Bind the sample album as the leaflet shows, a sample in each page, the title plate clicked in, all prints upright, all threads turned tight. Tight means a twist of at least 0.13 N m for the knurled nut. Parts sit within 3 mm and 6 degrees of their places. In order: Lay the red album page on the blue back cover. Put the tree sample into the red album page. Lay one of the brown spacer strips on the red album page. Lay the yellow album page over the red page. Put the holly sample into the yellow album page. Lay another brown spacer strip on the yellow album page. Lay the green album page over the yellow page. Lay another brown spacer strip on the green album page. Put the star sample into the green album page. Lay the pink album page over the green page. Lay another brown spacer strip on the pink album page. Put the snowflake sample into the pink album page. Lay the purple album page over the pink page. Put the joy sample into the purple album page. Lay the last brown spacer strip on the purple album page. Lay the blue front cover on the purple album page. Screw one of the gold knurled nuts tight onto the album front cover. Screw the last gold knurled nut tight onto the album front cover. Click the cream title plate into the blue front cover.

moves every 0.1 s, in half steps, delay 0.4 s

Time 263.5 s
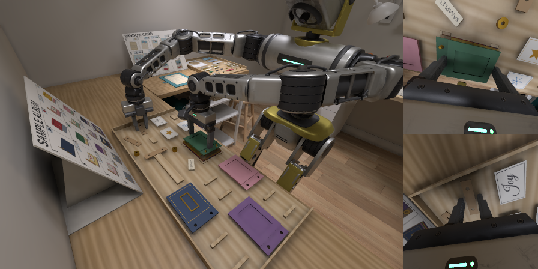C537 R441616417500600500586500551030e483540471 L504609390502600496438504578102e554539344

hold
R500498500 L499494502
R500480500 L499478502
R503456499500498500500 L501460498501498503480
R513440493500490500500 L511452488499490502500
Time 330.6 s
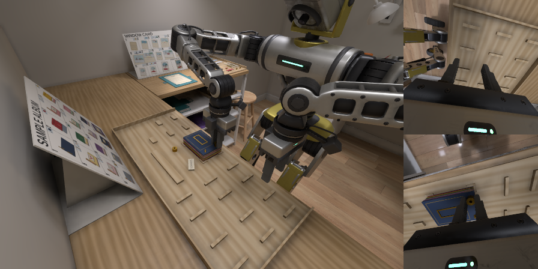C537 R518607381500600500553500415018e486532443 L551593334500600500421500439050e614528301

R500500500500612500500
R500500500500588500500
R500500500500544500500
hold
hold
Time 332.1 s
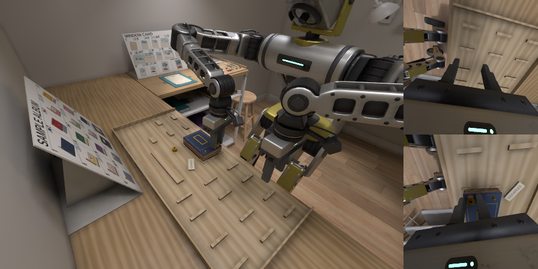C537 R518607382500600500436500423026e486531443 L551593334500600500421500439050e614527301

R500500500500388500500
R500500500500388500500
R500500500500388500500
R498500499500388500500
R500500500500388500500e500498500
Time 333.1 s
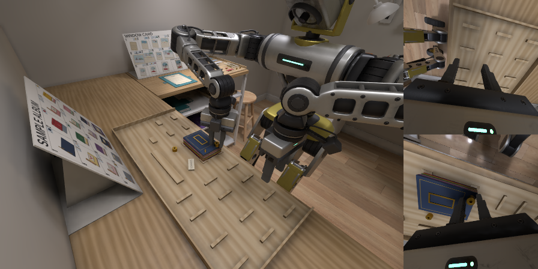C537 R518607382500600500596500474026e486533443 L551593334500600500421500439050e614527301

R500500500500388500500
R500500500500388500500
R500500500500388500500
R500500500499388502500
R500500500499388502500e502498497
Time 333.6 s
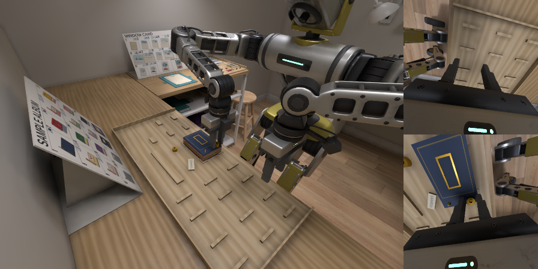C537 R518607381500600500573500569026e486534443 L551593334500600500421500439050e614527301

R500500500500388500500
R500500500500388500500
R500500500500388500500
R500500500500388500500
R500500500500388500500e501496498
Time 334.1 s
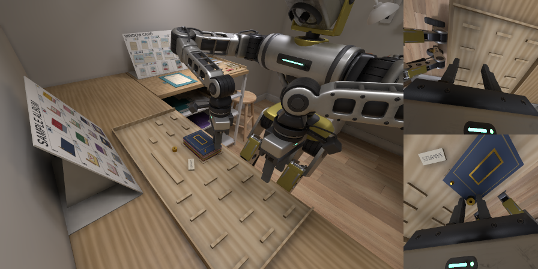C537 R518608382500600500489500599026e486534443 L551593334500600500421500439050e614527301

R500500500500388500500
R500500500500388500500
R500500500500396500500
R500500500499434502500
R500500500499474502500
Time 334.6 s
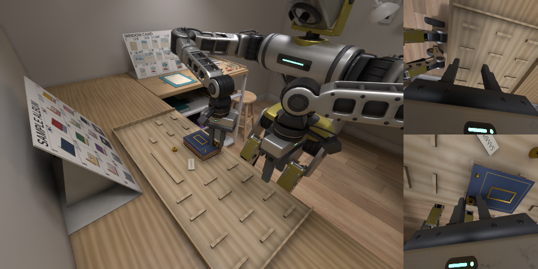C537 R518608382500600500409500542026e485535444 L551593334500600500421500439050e614527301

hold
R500500500500500500483
hold
hold
hold
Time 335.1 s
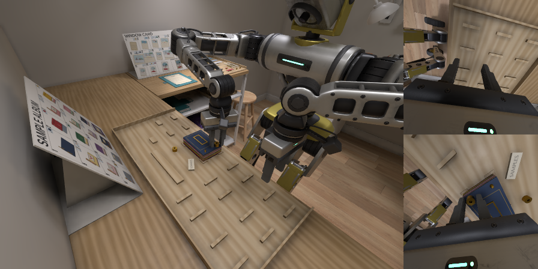C537 R518608382500600500404500473026e485535443 L551593334500600500421500439050e614527301

R500500500500508500500
R500500500500546500500
R500500500500586500500e502494497
R500500500501608498500
R500500500501612498500
R500500500500612500500
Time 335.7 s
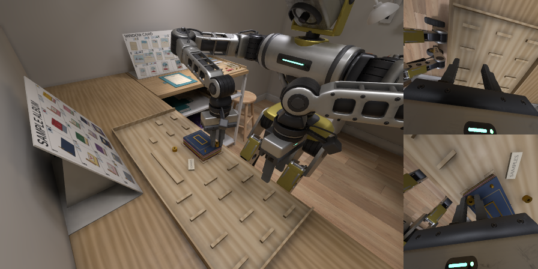C537 R518608382500600500403500475018e485535443 L551593334500600500421500439050e614527301

R500500500500612500500
R500500500500612500500e501496498
R500500500500612500500
R500500500500612500500
R500500500500612500500e501498498
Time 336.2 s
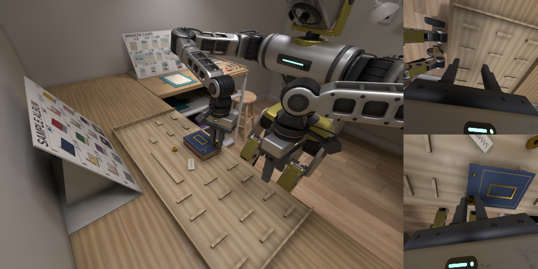C537 R518608382500600500415500553018e486535443 L551593334500600500421500439050e614527301

R500500500500612500500
R500500500500612500500
R500500500500612500500e501496498
R500500500500612500500
R500500500500612500500
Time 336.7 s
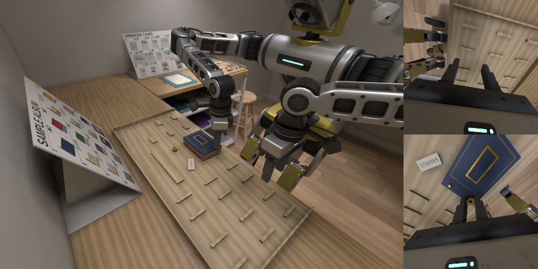C537 R518608381500600500511500599018e486534443 L551593334500600500421500439050e614527301

R500500500500612500500
R500500500500612500500e501496498
R500500500500612500500
R500500500500612500500
R500500500500612500500
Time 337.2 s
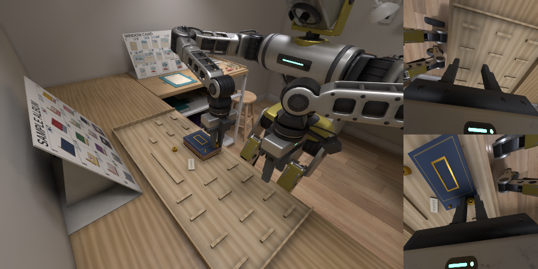C537 R518608381500600500591500542018e486534443 L551593334500600500421500439050e614527301

R500500500500612500500e501496498
R500500500500612500500
R500500500500612500500
R500500500500614500500e502496497
R500500500500614500500
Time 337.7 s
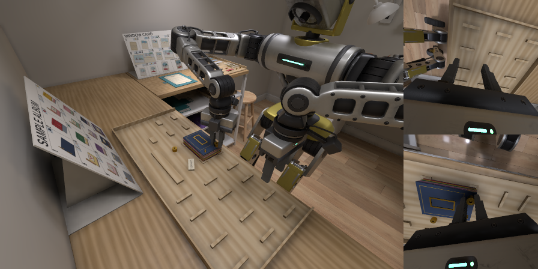C537 R518608381500600500583500445018e486534443 L551593334500600500421500439050e614527301

R500500500500612500500
R500500500500612500500e502496497
R500500500500604500500
R500500500500566500500
R500500500500526500500
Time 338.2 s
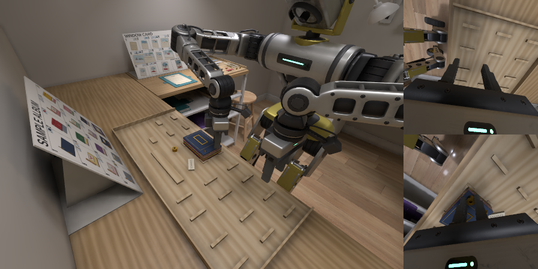C537 R518608381500600500495500400018e486533443 L551593334500600500421500439050e613527301

hold
hold
R500500500500500500510
R500500500500500500508
hold
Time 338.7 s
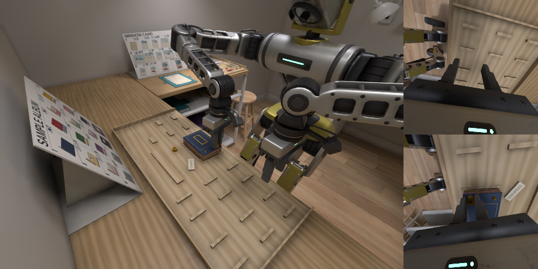C537 R518608381500600500431500427018e486532443 L551593334500600500421500439050e613527301

hold
R500500500500492500500
R500500500500458500500
R500500500500420500500
R500500500500400500500
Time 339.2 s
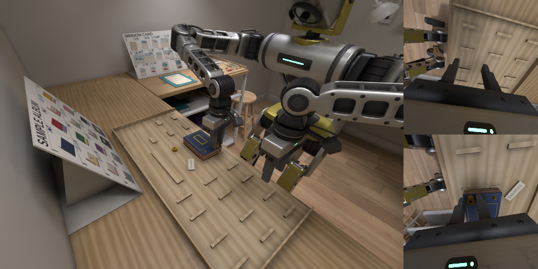C537 R518608381500600500431500427026e486532443 L551593334500600500421500439050e613527301

R500500500500398500500e501500498
R500500500500398500500
R500500500500398500500
R500500500500396500500
R500500500500396500500
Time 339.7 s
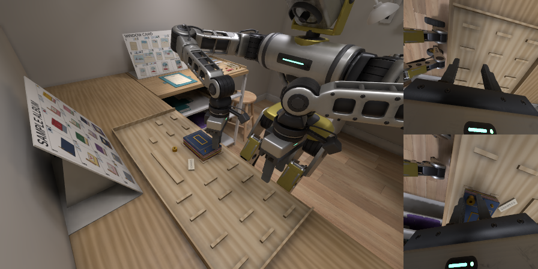C537 R518608381500600500473500404026e486533443 L551593334500600500421500439050e613527301

R500500500500398500500e501498498
R500500500498398499500
R500500500498398499500
R500500500500398500500
R500500500500396500500
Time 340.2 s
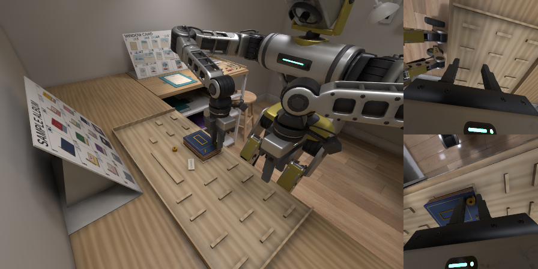C537 R518608382500600500555500416026e486534443 L551593334500600500421500439050e614527301

R501500498500396500500e501496498
R500500500499398502500
R500500500499398502500
R500500500500398500500
R500500500500398500500
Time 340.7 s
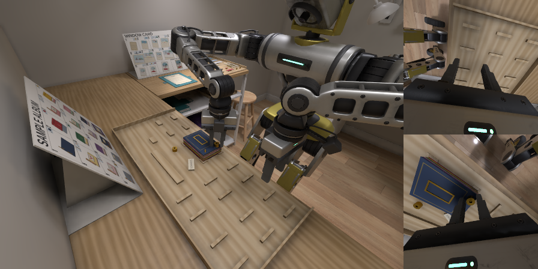C537 R518608381500600500600500504026e486534443 L551593334500600500421500439050e614527301

R500500500500398500500
R500500500500404500500
R500500500500438500500e501496498
R500500500500476500500
hold
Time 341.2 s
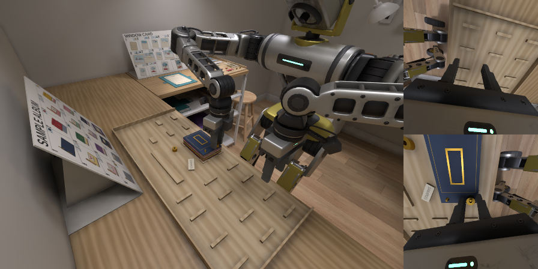C537 R518608381500600500556500583026e486534443 L551593334500600500421500439050e614527301

R500500500500500500484
hold
hold
hold
R500500500500508500500
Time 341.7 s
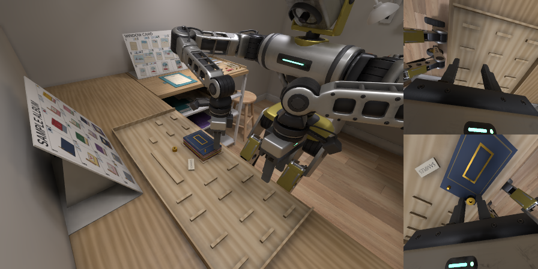C537 R518608381500600500513500599026e486534443 L551593334500600500421500439050e614527301

R500500500500544500500
R500500500500584500500
R500500500500604500500
R500500500500606500500e502496497
R500500500501606498500
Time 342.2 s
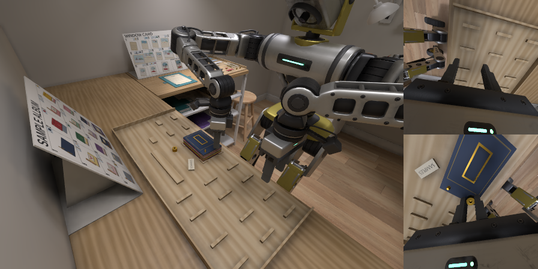C537 R518608381500600500515500599018e486534443 L551593334500600500421500439050e614527301

R500500500501608498500
R500500500500608500500
R500500500500608500500e502496497
R500500500500608500500
R500500500500608500500
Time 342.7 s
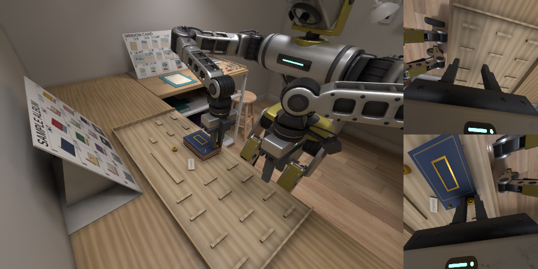C537 R518608381500600500590500543018e486534443 L551593334500600500421500439050e614527301

R500500500500608500500
R500500500500606500500e501496498
R500500500498596499500
R500500500498584499500
R500500500500578500500
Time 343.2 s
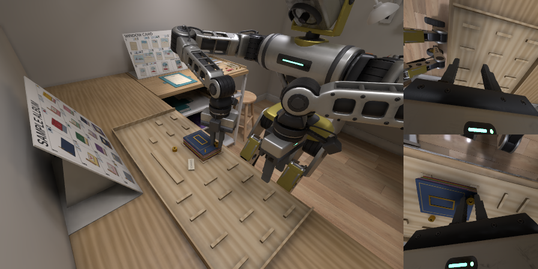C537 R518608381499600500586501449018e486534443 L551593334500600500421500439050e614527301

R500500500501578498500e502496497
R500500500501578498500
R500500500500578500500
R500500500500578500500
R500500500500578500500
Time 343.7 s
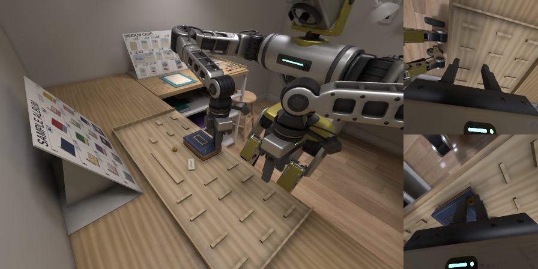C537 R518608381500600500523500403018e486533443 L551593334500600500421500439050e614527301

R500500500500578500500
R500500500500574500500
R500500500500548500500
Re502494497
hold
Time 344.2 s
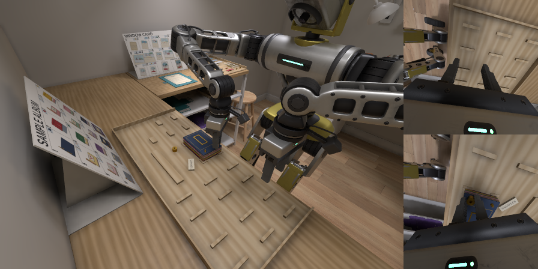C537 R518608381500600500455500411019e486533443 L551593334500600500421500439050e614527301

hold
R500500500500500500510
R500500500500500500509
hold
hold
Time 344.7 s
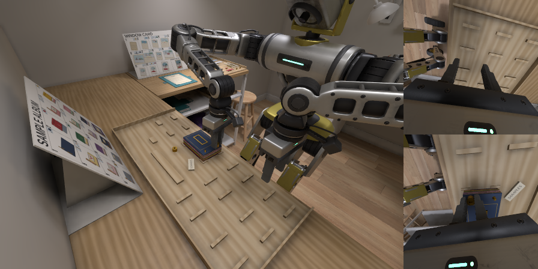C537 R518608381500600500432500427018e486532443 L551593334500600500421500439050e614527301

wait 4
R500498500
R499482502500498500500
R497466501500492500503
R493468501500472500503
R487478499500450500500
R483490502500440500500
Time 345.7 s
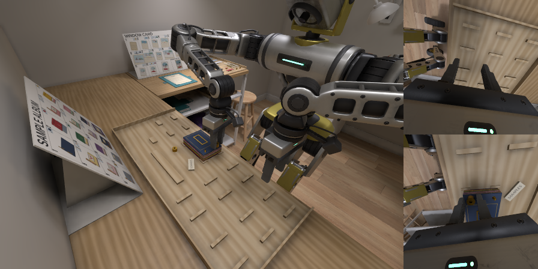C537 R518608381500600500432500427027e486532443 L551593334500600500421500439050e614527301

R483496502500436500500
R481500501500428500500
R477502501500418500500
R477504501500414500500
R474502502499412502500e499500511
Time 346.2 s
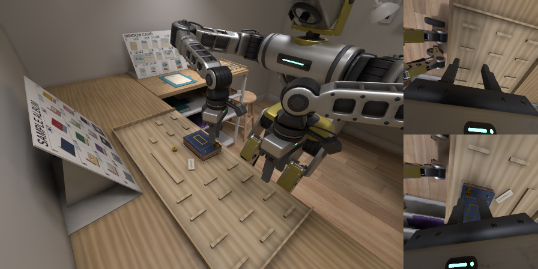C537 R515601382500600500463500407030e486530445 L551593334500600500421500439050e614527301

R474502502499412502500
R477502501500410500500
R477502501500410500500
R476502503500412500500
R476504503500412500500
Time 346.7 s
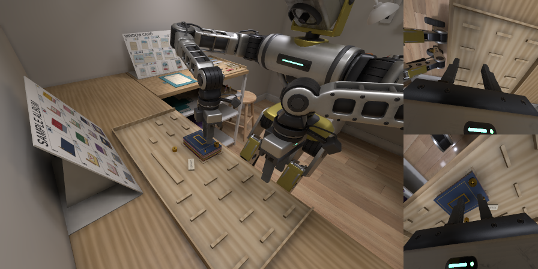C537 R510602382500600500529500404030e485531448 L551593334500600500421500439050e614527301

R477504501499412502500
R477502501499412502500e499500506
R477502501500412500500e499498506
R475502500500412500500
R476504503500410500500
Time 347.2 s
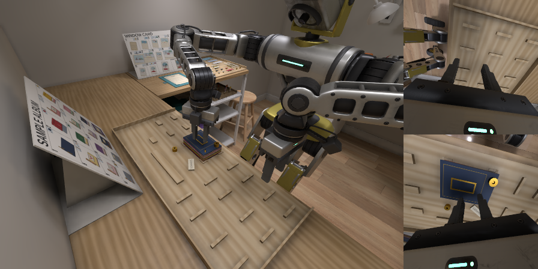C537 R502603383500600500593500463030e484534451 L551593334500600500421500439050e614527301

R476504503500410500500
R477504501500412500500
R477502501500412500500
R477502501500412500500
R476504503500412500500e500498504
